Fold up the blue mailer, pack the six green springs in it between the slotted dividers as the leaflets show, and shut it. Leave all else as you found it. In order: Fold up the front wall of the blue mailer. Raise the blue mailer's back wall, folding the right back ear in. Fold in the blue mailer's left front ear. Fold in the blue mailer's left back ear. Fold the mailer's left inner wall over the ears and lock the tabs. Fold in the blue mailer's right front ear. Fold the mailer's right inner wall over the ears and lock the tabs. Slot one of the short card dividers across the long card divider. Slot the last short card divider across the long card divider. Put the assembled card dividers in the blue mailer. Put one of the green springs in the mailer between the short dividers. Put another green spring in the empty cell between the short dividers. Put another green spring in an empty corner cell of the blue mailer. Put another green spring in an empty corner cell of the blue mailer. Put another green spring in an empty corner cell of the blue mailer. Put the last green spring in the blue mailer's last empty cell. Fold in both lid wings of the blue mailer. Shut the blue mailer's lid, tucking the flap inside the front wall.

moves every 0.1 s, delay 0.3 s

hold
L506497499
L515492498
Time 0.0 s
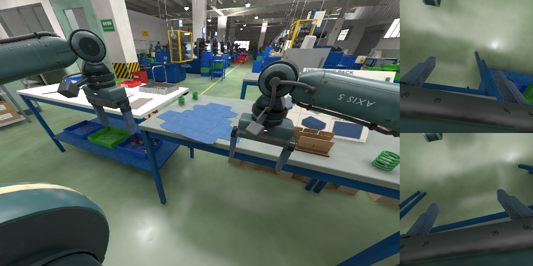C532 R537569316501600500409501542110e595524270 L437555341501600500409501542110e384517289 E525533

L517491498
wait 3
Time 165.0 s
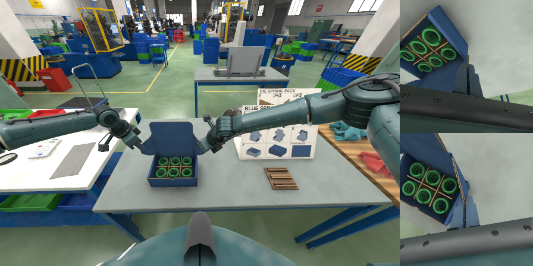C540 R502614351471587540580498561002e581530306 L437611354521595524427499569002e381543282 E500540

R491501497501520501500e478503505 L509500496502482499500
R491502498501520501500 L510500497502482499500
R491502498502520501500 L510500497502482499500
R491503498503520501500 L510501497502482499500
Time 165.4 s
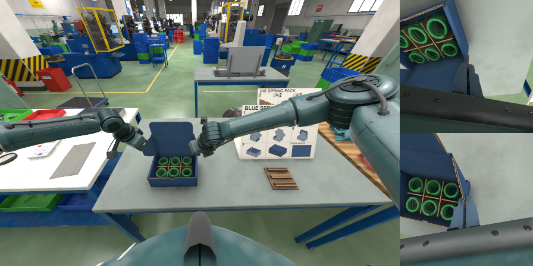C540 R499613349483586547594499535002e574531308 L440611351514594530411499545002e381541282 E500540

R492504498504520501500 L510501498503482499500
R494506496507517502500 L510501498503482499500
R496508494510513501500 L510501498504483499500
R498512492514507501500 L508503497507486499500
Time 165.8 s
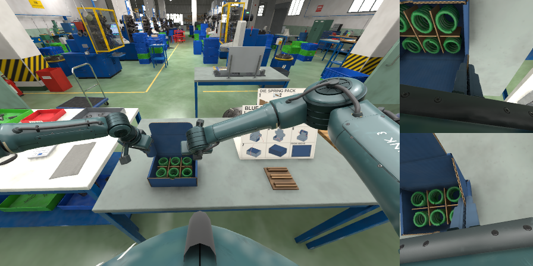C540 R495614348496585553600500507002e564533310 L443612349506593535402499519002e383542285 E500540

R500516489518503500500e480512500 L506505494511490499500
R502519488519500499500 L503507492514495499500e496507495
R502520489518498499500 L501509491517498500500
R503521490517496497500 L499510491518501501500
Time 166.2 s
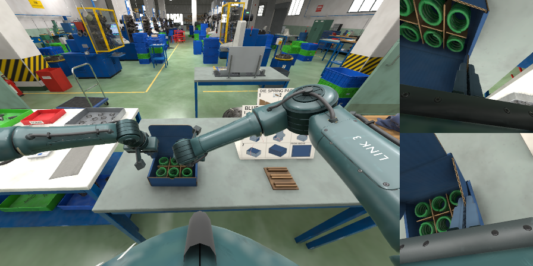C540 R492615346506576565599502489002e556537311 L447613348498590543400501494002e386544287 E500540

R504521492514495496500 L498510492518503501500
R503516495508496497500 L498510493517505502500
L498509493516505503500
L499505495510504503500
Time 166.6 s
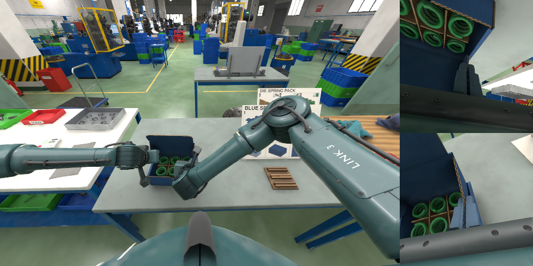C540 R492620341504553585600504493002e547544310 L448618344497577563401504491002e383550284 E500540

hold
L501502498
hold
L501502498500500501540
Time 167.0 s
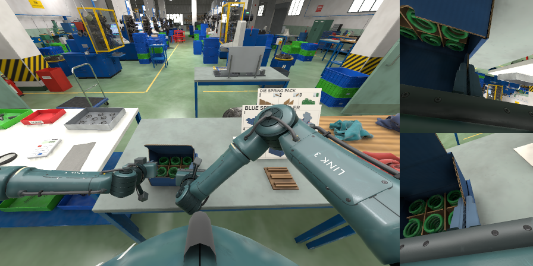C540 R493624340502546589600502497002e545548310 L446621342499562578400503497002e381556280 E500540

L501502498500500501540
L501501499500501500540
R502502502 L500501500500501500540
L499501500500500501539
L500501500
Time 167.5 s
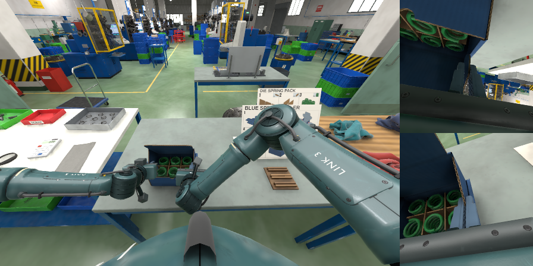C540 R493624340502546589600502497002e545547310 L447622341499562579400502498014e381557280 E500540

hold
hold
hold
hold
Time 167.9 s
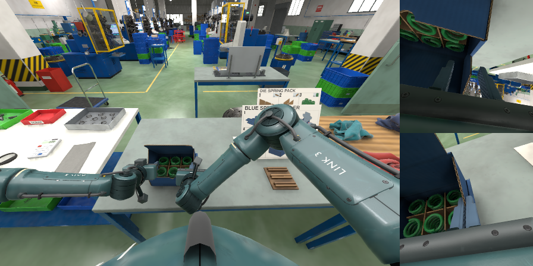C540 R493624340502546589600502497002e545547310 L447622341500562579400502498050e381557280 E500540

L500498498
L498488487
L494475476499499499500e486486484
L484462480498496497500e481477476
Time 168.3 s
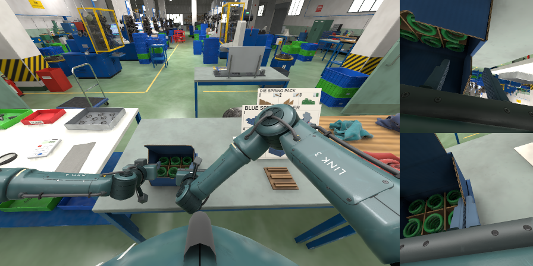C540 R493624340502546589600502497002e545547310 L447622341499562579400501498062e381557280 E500540

L474453491496492496500e480472471
L467449501494488495500
L465447506493486494500
L469452509492484492500
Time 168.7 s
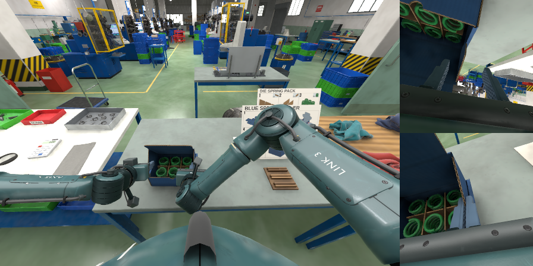C540 R493624340502546589600502497002e545548310 L442610333498563577400504494062e376552273 E500540

L475458510491482491500
L486470513489477489500
L499483514487473487500e515485533
L509494515485469485500e523485543
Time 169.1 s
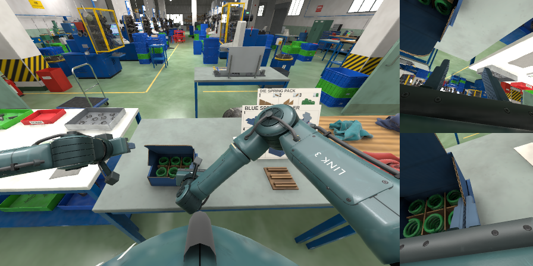C540 R493624340502546589600502497002e545548310 L429588336490572569405512473062e370541262 E500540

L516500516483466484500
L521503516483466484500
L525503515484467484500
L534503513485470485500
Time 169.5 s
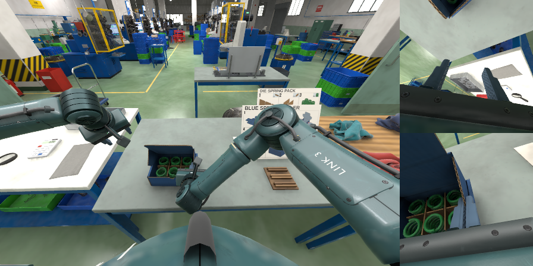C540 R493624340502546589600502497002e545547310 L429582341482587546427520434062e375535272 E500540

L544502513487474487500
L554501511489478489500e539499533
L559501509491481491500e543498531
L552501507494485493500
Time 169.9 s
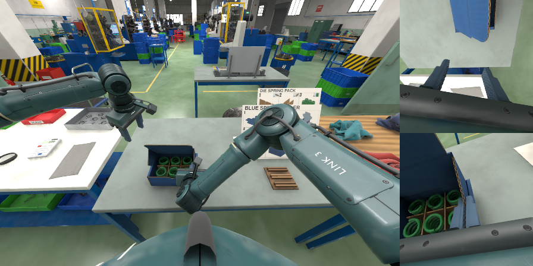C540 R493624340502546589600502497002e545547310 L442583347488598516470511405062e388534289 E500540

L537501505496490495500
L520500504498495497500
hold
hold
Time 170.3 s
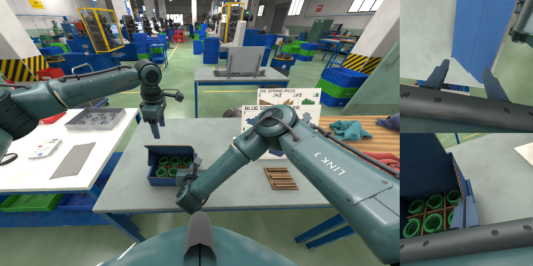C540 R493624340502546589600502497002e545548310 L464583350498600501496501400062e405534302 E500540

hold
hold
L500514498
L500527495
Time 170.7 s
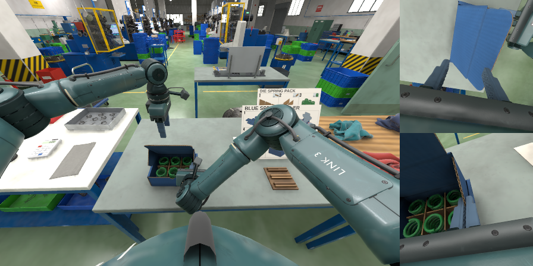C540 R493624340502546589600502497002e545548310 L467583351500600500499500400062e409535304 E500540

L499530489
L500524484
L500522482501500499500
L500525484502500499500
